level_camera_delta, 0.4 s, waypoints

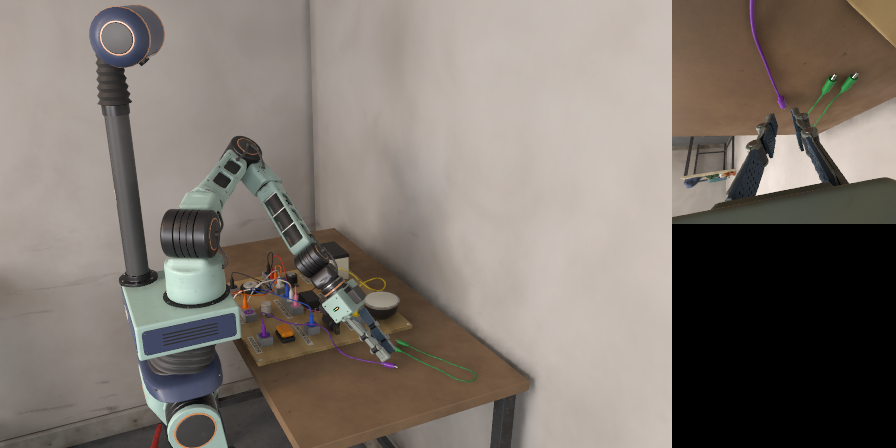R 107 824 1339, 63 72 -30, 43 0 90, 26. Base. Camera 873, 0 35 94, 100 1 0

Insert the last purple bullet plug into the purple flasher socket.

R499527502500499499496 B500500500
